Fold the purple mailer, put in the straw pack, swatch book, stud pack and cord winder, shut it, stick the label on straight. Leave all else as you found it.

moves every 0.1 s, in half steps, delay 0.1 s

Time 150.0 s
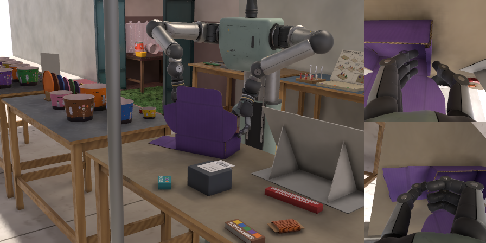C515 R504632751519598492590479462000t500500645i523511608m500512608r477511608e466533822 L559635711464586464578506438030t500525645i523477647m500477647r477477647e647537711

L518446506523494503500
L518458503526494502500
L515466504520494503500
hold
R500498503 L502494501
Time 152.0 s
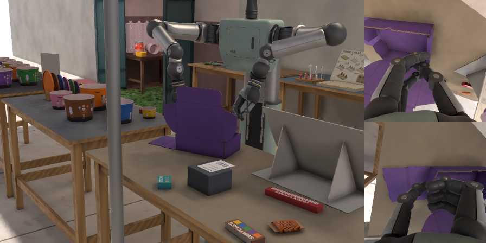C515 R504632752519598492590479462000t500500645i523511608m500512608r477511608e466532822 L565622714463590478580520444000t500482640i523500632m500472645r477501632e660530715

Lt500511501i500495493m500507484
Lt500507501i500496497m500499497r500497497
Li500498497m500499496
L485510503502500497500t500501501m500501496
L455536506505500494500m500501497
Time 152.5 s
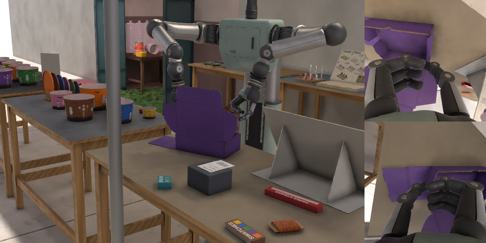C515 R504632752519598492590479462000t500500645i523511608m500512608r477511608e466532822 L565622714463590478580520444000t500501643i523490610m500487612r477489608e660530715

L432556506506498492500
L425564505506498489500m500501499
L428568502507498488500t500499501e385526492
L436570498507498488500m500501499e389530500
R498514499500498500500 L453574489508498486500e410536506
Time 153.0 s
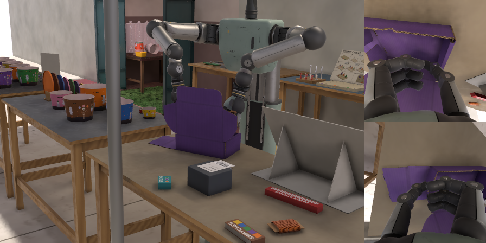C515 R504632751519598492590479462000t500500645i523511608m500512608r477511608e466532822 L549636714471594484583516446000t500501644i523489609m500488609r477489608e634535710

R493550487500494500500 L477580475511500486500t500499500e430542506
R494566472500494500500 L493572470509500489500
R506544462 L501552483
R520512457499498502500 L502530497501500498500
R534498463 L505522504
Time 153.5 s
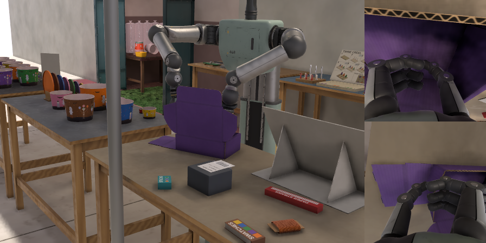C515 R503643746520598493591479465000t500500645i523511608m500512608r477511608e470539816 L542655709482598490585511448000t500499644i523489609m500488608r477489608e618544712

R540498471 L504524505
R543500477 L500522507500500500500
R544502486 L498520509t500506505
R544500496 Lt500507506
R541500506e511498489 Lt500509507
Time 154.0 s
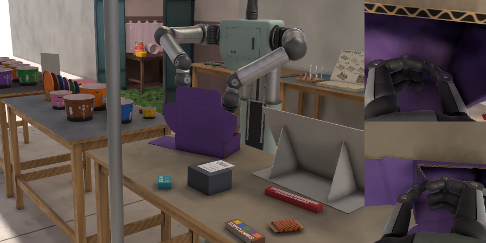C515 R514643738519598493592479466000t500500645i523511608m500512608r477511608e477541808 L542657708481598490585511448000t500493639i523489609m500488608r477489608e618546712

R537500514 Lt500512508
R529500515t500501500 Lt500513509
R522500514 Lt500514510
R513500513 Lt500516510
Lt500517511
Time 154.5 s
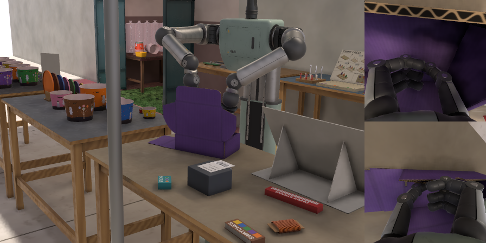C515 R523643741519598493592479466000t500499645i523511608m500512608r477511608e478541807 L541657709480598491585512448000t500491639i523489609m500488608r477489608e618546712

R493498500t500502499 Lt500518511
R467494484
R443488479 Lt500519511
R433482492 Lt500521511
R438472508 Lt500522511
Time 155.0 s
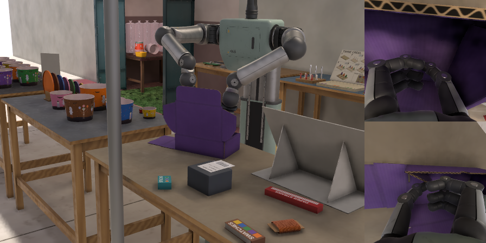C515 R517642739519598493592479466000t500501645i523511608m500512608r477511608e478540807 L541656709480598491584512448000t500492641i523489609m500488608r477489608e618545712

R447458523t500499500 Lt500523512
R450460529500502503500 Lt500524512
R433476532504506505500e480472530 Lt500525512
R418498528505508509500 Lt500525511
R411510514505510509500 Lt500525511
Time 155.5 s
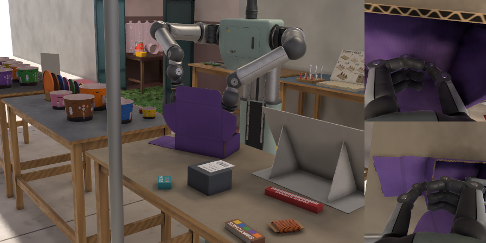C515 R503634744518598493591481464000t500500645i523511608m500512608r477511608e471534816 L541656709480598491584513448000t500494642i523489609m500488608r477489608e618545712

R411520507505510509500 Lt500526511
R409524503505508509500
R410526502504508511500 Lt500527510
R413526501504510511500 Lt500528510
R423538501504510511500
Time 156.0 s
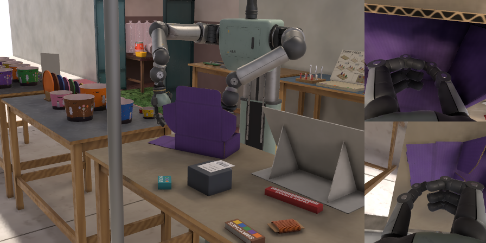C515 R476639747508600496589491455000t500500645i523511608m500512608r477511608e470535817 L541655709480598491584513448000t500495643i523489609m500488608r477489608e618545712

R440556502506508512500 Lt500529510
R462562504505508509500 Lt500529510
R484550498502504507500 Lt500530510
R497536498 Lt500530510
R504526498 Lt500531510
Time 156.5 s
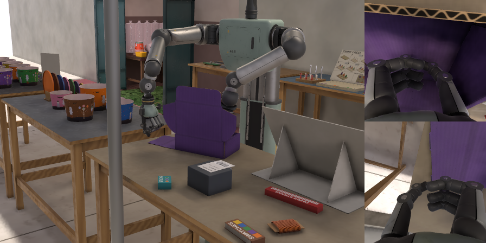C515 R461652747500600500586500449000t500500645i523511608m500512608r477511608e474544812 L540656710480598491584513448000t500497643i523489609m500488608r477489608e618545712

R503518500
hold
hold
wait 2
R504500498 Lt500529511
R504500495
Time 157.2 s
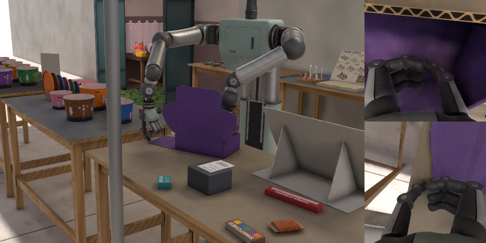C515 R462656747500600500586500449000t500500645i523511608m500512608r477511608e474547811 L540656710480598491584513448000t500499642i523489609m500488608r477489608e618545712

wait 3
R503502500 Lt500530511
hold
R503502500
hold
hold
R508502499
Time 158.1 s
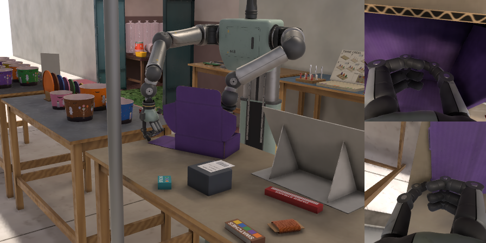C515 R462657747500600500586500449000t500500645i523511608m500512608r477511608e475547810 L540655710480598491584513448000t500499643i523489609m500488608r477489608e618545712

R517502498e505496494
R519500495t500500501
R519500492 Lt500529511
R513494493
R512488494
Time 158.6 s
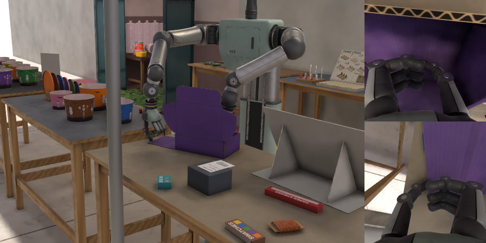C515 R465656746499600500586500449000t500499646i523511608m500512608r477511608e475546810 L540655710480598491584513448000t500499643i523489609m500488608r477489608e618545712

R508484496t500503499
R508478496t500504498
R509474495498500496500
R510472493496500492500t500506497
R512470491494500488500
